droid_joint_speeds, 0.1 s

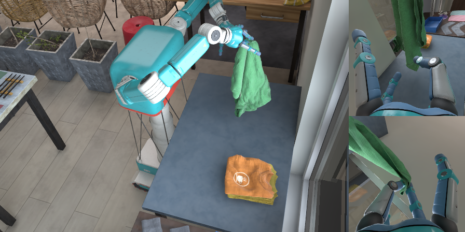R joints 124 54 -76 85 112 -49 31, 524 -9 550, 54 68 -49, 51 20 84, 0, tips 0 -6 125, 75 0 122, 0 4 127, -81 0 120. L joints 72 97 -45 142 -98 30 -19, 402 173 371, 62 -69 -38, -48 -72 51, 40, tips 0 27 123, 93 0 111, 0 -27 123, -96 0 108. Torso joints 413. Base. Camera 791 -1125 1369, -35 57 -74, 91 41 -12

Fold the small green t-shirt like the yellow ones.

[0.07, -0.01, -0.04, 0.04, -0.15, -0.08, -0.12, 1.00, 0.000, 0.000, 0.000, 0.000, 0.000, 0.000, 0.000, 0.000, 0.000, 0.000, 0.000, 0.000, -0.29, 0.12, -0.06, 0.11, -0.30, -0.30, 0.29, 0.68, 0.000, 0.000, 0.000, 0.000, 0.000, 0.000, 0.000, 0.000, 0.000, 0.000, 0.000, 0.000, 0.000, 0.000, 0.000, 0.00]
